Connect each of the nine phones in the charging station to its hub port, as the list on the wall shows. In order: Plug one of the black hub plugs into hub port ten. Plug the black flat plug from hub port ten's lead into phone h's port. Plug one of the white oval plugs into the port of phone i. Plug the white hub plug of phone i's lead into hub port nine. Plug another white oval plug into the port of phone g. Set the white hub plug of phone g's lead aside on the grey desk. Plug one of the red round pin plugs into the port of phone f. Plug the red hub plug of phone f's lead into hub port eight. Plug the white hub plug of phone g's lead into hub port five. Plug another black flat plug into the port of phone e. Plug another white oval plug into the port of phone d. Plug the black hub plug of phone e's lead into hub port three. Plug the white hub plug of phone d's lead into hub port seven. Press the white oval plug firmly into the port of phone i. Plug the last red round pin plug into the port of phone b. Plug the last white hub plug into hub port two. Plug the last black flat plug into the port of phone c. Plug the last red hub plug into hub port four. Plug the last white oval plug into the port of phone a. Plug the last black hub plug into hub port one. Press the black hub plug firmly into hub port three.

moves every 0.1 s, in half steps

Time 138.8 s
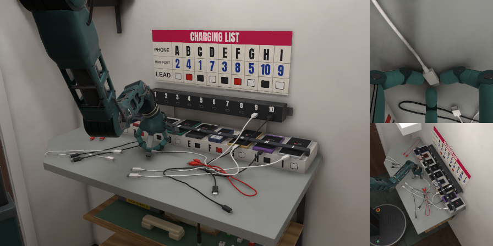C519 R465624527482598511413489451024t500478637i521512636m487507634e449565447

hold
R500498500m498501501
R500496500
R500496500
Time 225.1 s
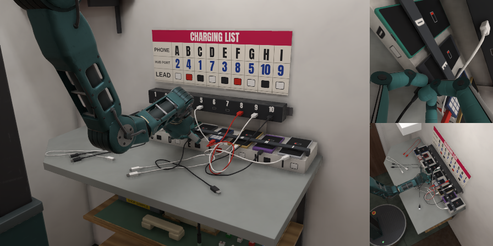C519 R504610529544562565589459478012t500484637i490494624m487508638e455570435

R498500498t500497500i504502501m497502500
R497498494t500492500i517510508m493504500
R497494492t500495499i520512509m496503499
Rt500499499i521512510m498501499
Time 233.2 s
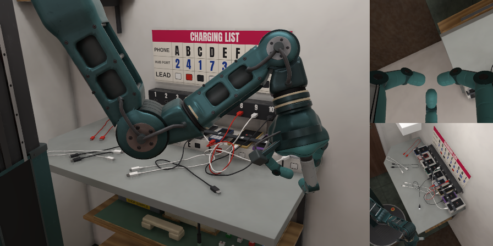C519 R551580387522594527496473596022t500480636i517510637m483510636e480552391

B500500437
B500500441
B500500447
R500498502 B500500454
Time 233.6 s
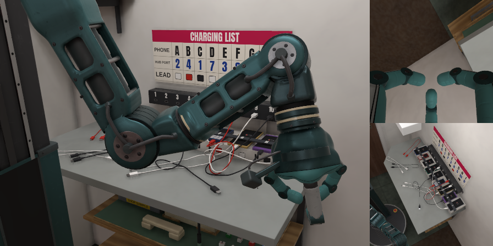C519 R548580366526594523513473595022t500480636i517510637m483510636e478553382

B500500459
B500500465
B500500472
B500500478
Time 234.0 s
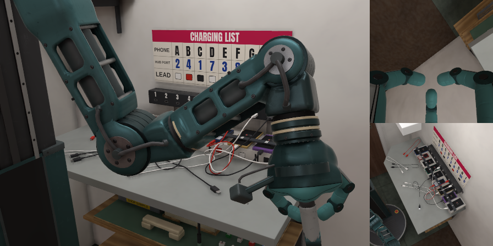C519 R545580356528594521521473594022t500480636i517510637m483510636e476552376

B500500485
R500500502 B500500492
B496500498
B485500500
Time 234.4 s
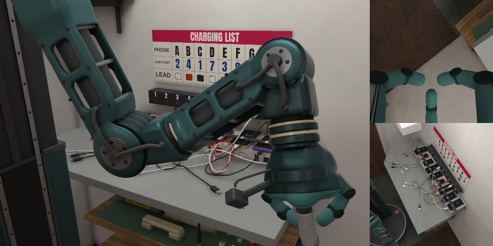C519 R543580353528594520524473593022t500480636i517510637m483510636e475552375

R498500502 B470500501
B457500501
B448500500
B445500500
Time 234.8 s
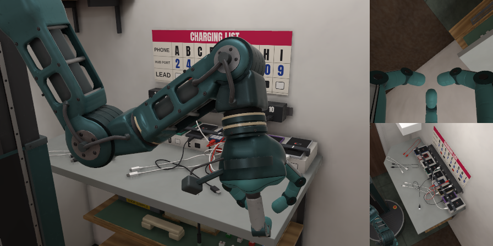C519 R526580364529594520524473593022t500480636i517510637m483510636e461552385

B447500500
B456500500
B468500500
B485500500
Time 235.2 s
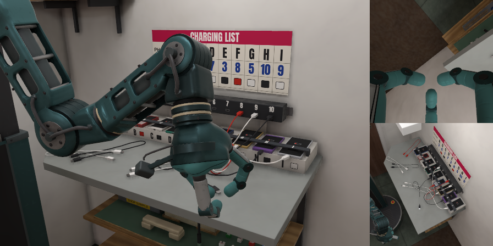C519 R511580374529594519524473593022t500480636i517510637m483510636e445553395

B496500503
B501500509
B501500517
B501500526
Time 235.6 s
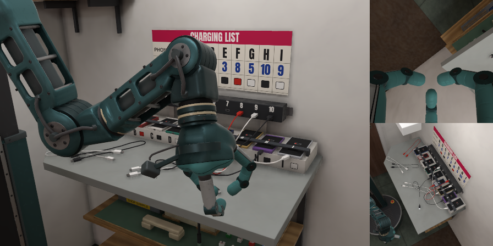C519 R514580377528594521521473594022t500480636i517510637m483510636e445553397

B500500534
R498498504 B500500541
B500500548
R502500500 B500500555
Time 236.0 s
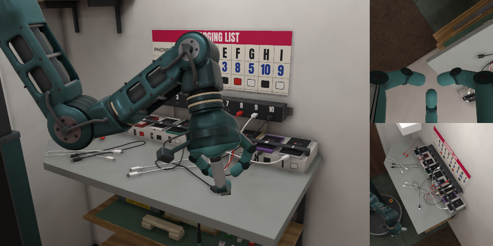C519 R518580393525594524508473596022t500480636i517510637m483510636e447552403

R502500500 B500500561
R500500502 B500500566
B500500570
B500500575
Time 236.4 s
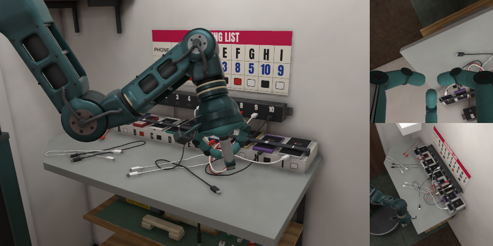C519 R520580419520594529489473596022t500480636i517510637m483510636e449552414

B500500578
B500500580
R500500500 B500500582
B500500583
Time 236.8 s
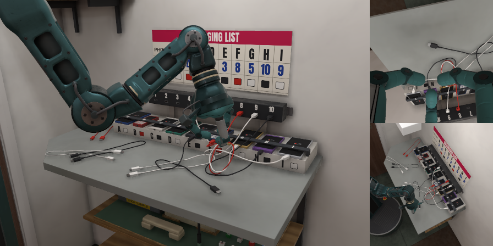C519 R516580449512594533466473590022t500480636i517510637m483510636e448552427

B500500583
B500500583
B500500581
B500500577
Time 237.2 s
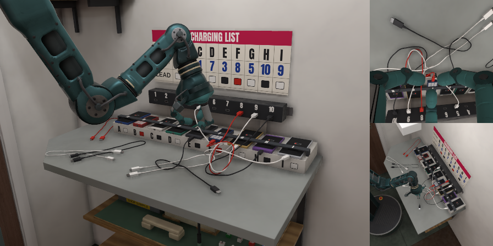C519 R504580478504594534445473579022t500480636i517510637m483510636e444552439

B500500574
B500500571
B500500567
B500500561
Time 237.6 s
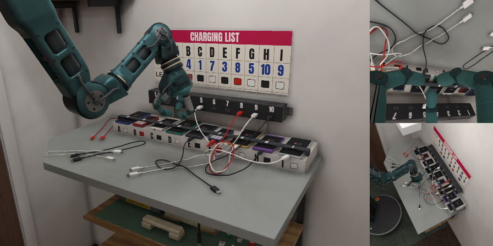C519 R491580497497594535431473567022t500480636i517510637m483510636e438552449

B500500554
R502500499 B500500548
B500500541
B500500533
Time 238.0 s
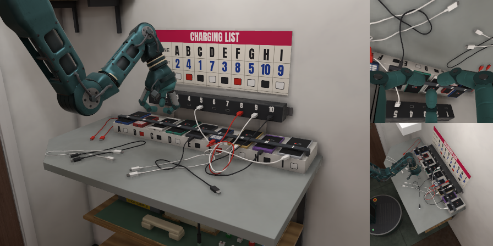C519 R477580511492594534421473555022t500480636i517510637m483510636e433552455

B500500525
R501500497 B500500517
B500500509
R502500499
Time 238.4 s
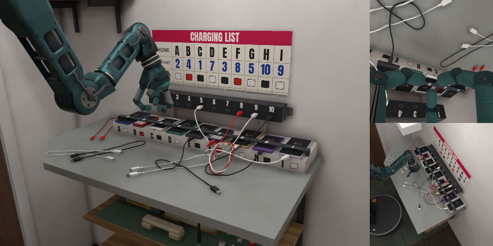C519 R473580515490594533419473552022t500480636i517510637m483510636e431553457

hold
hold
hold
hold
R497520497492500506500
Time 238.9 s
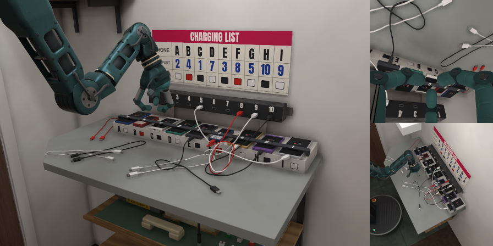C519 R473580515490594533419473552022t500480636i517510637m483510636e431552457

R494542492481498513500
R492566486470498522500
R487582482462498528500
R483586477457498530500
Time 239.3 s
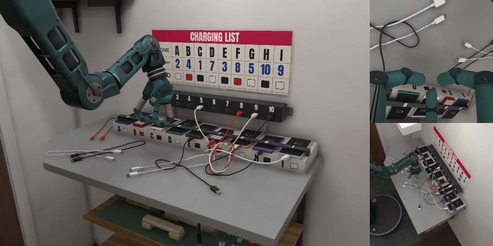C519 R471593511475596513422472557022t500480636i517510637m483510636e434550462

R479578477457500530500
R479564477463502525500
R481548478471502519500
R485534480480500513500
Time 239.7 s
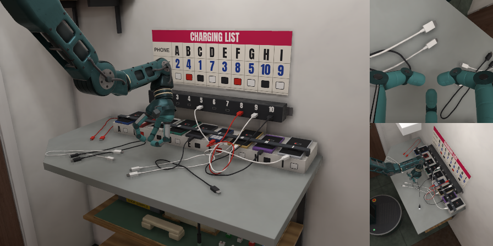C519 R466608505457589487428474565022t500480636i517510637m483510636e440543471

R488522488488500507500
R493510494495500504500
hold
hold
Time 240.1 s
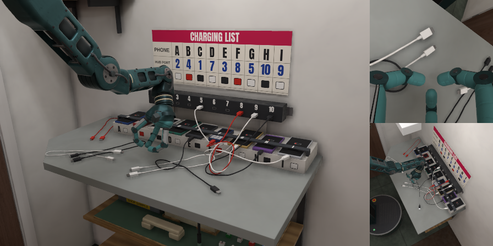C519 R464610504453587482429475566022t500480636i517510637m483510636e442541473

R491504484500496500500
R483510471500490500500
R478514464500480500500
R478514466499472498500
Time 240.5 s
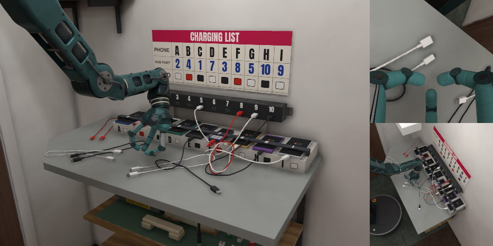C519 R462612500454587480426475562022t500480636i517510637m483510636e437546468

R482514473500468500500
R485514480500468500500
R489516485500468500500
R490518487500470500500
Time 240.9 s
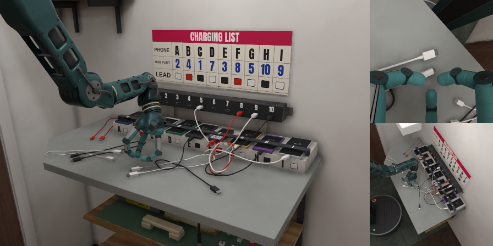C519 R458615493461587468412475540022t500480636i517510637m483510636e431550463

R491522489500478500500
R493528490500486500500
R497528493
R499522498500502500500
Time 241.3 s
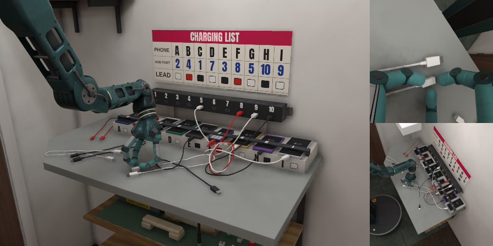C519 R457621491465586464408475529022t500480636i517510637m483510636e429551461

R501512502500518500500
R502504499500534500500
R502500499500544500500
R502500499500546500500
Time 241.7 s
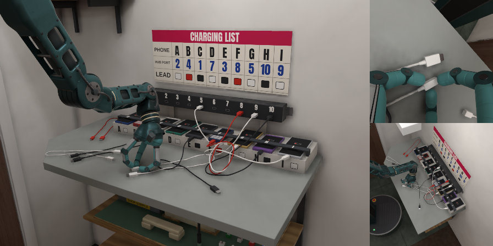C519 R457623491458586472416475549022t500480636i517510637m483510636e432550462

R500500500500544500500
R500500500500538500500
R500502500500518500500
R500504500500496500500t500503500i498499500m502499500
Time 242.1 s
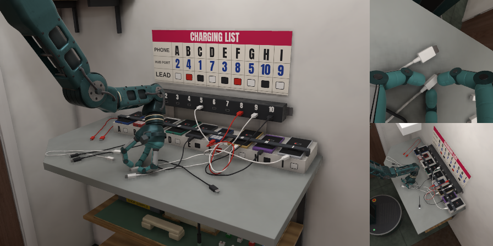C519 R457623492453587484431475568022t500480636i517510637m484509636e435550462

R500504500t500505500i496497500m504498500
R497504499
Rt500504500i496497500m504498500
Rt500504500i495497500m504498500
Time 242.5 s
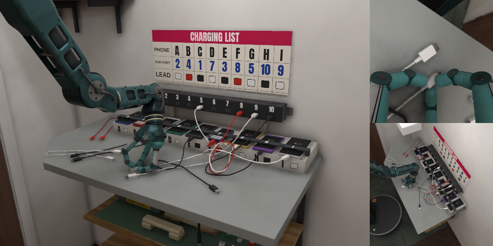C519 R457623492454587483429475566014t500485636i513507637m487508636e434550462

R498504496498498501500t500499500m499500500
Ri495497500
Ri495497500
hold
